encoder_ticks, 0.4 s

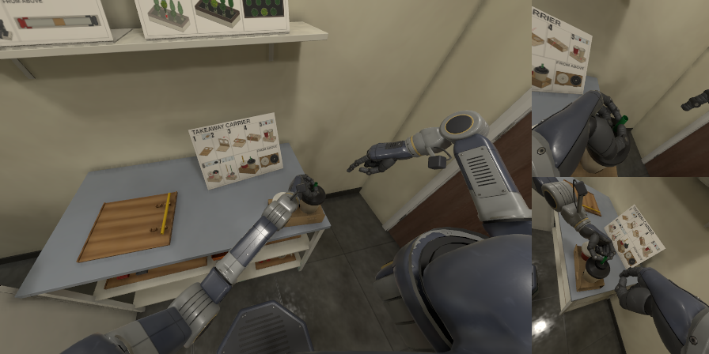R joints 90 71 -66 85 98 -89 -52, 409 -450 283, 0 0 -100, 72 69 0, 0, tips 33 78 95, 29 110 122, 6 40 64, -10 37 59, -22 37 55. L joints -39 29 -17 68 -5 -24 86, 468 -307 192, 2 -91 -41, -100 0 -4, 1, tips 18 -35 106, 19 -58 107, 6 -44 66, -10 -42 58, -21 -40 53. Torso joints 661. Base. Camera 109 -22 720, 64 -16 -75, -24 -97 0
3072,2858,1301,3015,3162,1035,1460,0,33,78,95,29,110,122,6,40,64,-10,37,59,-22,37,55,1602,2375,1853,2825,1993,1774,3029,1,18,-35,106,19,-58,107,6,-44,66,-10,-42,58,-21,-40,53,661,0,0,2048

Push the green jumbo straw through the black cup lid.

3072,2858,1301,3015,3162,1035,1460,0,33,78,95,29,109,121,6,40,64,-10,38,59,-22,37,55,1603,2375,1853,2825,1994,1773,3028,5,18,-32,106,19,-61,107,6,-44,65,-10,-42,58,-21,-41,53,661,0,0,2048
